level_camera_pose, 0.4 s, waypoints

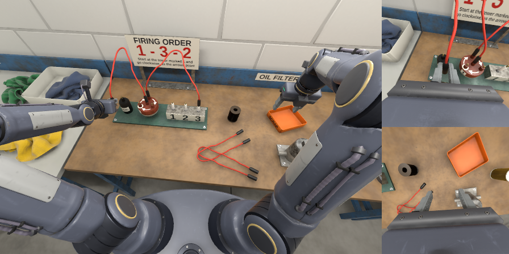R 377 490 417, 2 99 15, 99 0 -17, 66. L -342 519 480, 2 59 81, 100 0 -2, 14. Base. Head 0 56. Camera 699, 0 83 55, 100 0 0
R594622354502599515599500483066 L415630370502559581600500498014 B500500500 E500500

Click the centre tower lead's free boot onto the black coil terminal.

R594623354 L413633386490543590599500511000
